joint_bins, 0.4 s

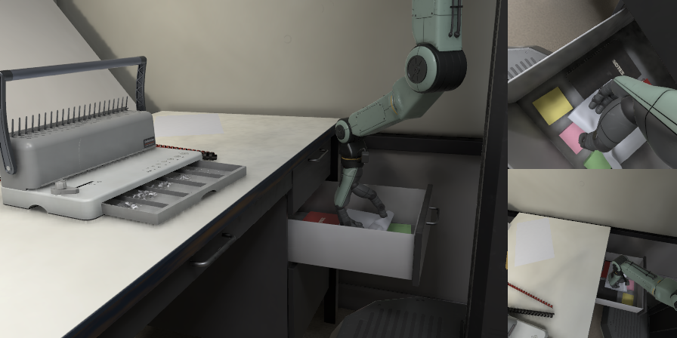R joints 43 -11 76 -3 -66 -57, 201 -164 83, -63 -17 -76, 73 20 -65, 56, tips 20 18 149, 27 94 150, 5 94 150, -16 94 146. Torso joints 636. Camera -13 1172 619, 37 -89 -27, -92 -38 -3

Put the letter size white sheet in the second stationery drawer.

133 132 125 130 131 65 125 128 128 128 128 128 128 128 128 128 128 128 128 128
